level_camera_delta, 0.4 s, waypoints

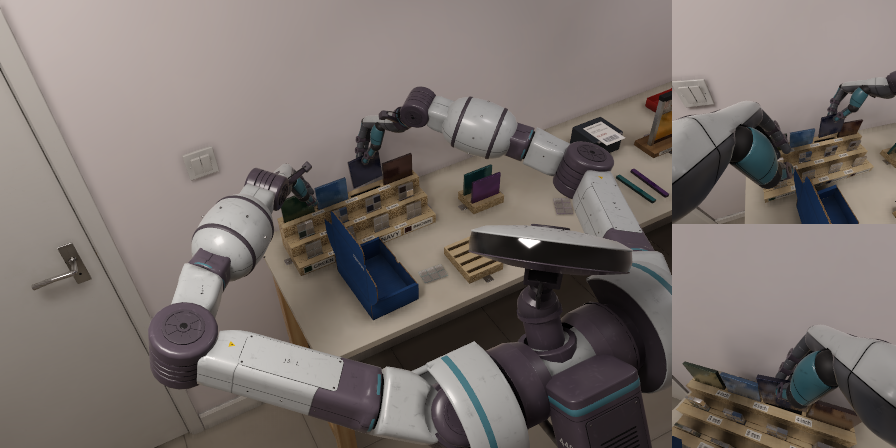R -38 1105 1491, -43 89 -19, -41 0 91, 2, tips 21 45 153, 30 67 155, 5 69 154. L -184 1045 1255, 45 85 26, 42 5 -90, 16, tips 22 -40 153, 30 -76 154, 6 -77 154. Base. Camera 1361, -7 67 74, 99 11 0

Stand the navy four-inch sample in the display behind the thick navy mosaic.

R493529512500501498498t503524491i500485494m501493497 L501499500500500500500t500500500i500500500m500500500 B500500500
